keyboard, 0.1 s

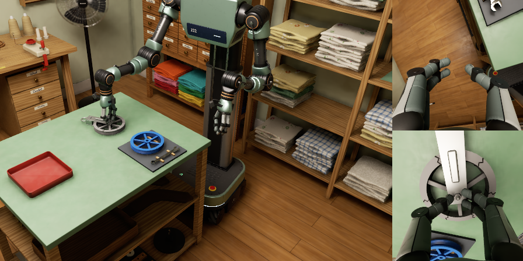R -405 1036 1616, 0 100 0, 36 0 93, 14, tips 0 -16 145, 12 15 147, -12 15 147. L 139 950 1419, -20 93 -32, -38 23 90, 27, tips 0 23 145, 12 -22 147, -12 -22 147. Base. Camera 1087, 2 56 83, 100 -4 0

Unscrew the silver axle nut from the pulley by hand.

R> x3 thumb 0 2 0 index 0 -4 0 middle 0 -4 0
